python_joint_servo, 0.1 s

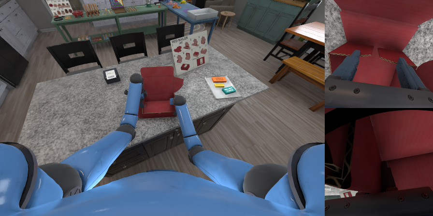R joints -14 17 90 -7 -69 11, 659 -98 1055, 62 4 -78, -6 100 0, 14. L joints -6 34 80 0 -113 -80, 616 156 1100, 2 0 -100, 100 6 2, 78. Torso joints 843. Base. Head 0 55. Camera 100 1 1758, 57 0 -82, 0 -100 0
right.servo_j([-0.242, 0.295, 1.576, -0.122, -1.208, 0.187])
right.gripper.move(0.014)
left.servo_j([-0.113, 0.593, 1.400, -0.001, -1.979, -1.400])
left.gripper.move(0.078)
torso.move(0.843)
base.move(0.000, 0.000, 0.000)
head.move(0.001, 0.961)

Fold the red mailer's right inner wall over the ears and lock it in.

right.servo_j([-0.235, 0.288, 1.578, -0.124, -1.171, 0.178])
right.gripper.move(0.000)
left.servo_j([-0.114, 0.582, 1.376, 0.002, -1.960, -1.398])
left.gripper.move(0.079)
torso.move(0.842)
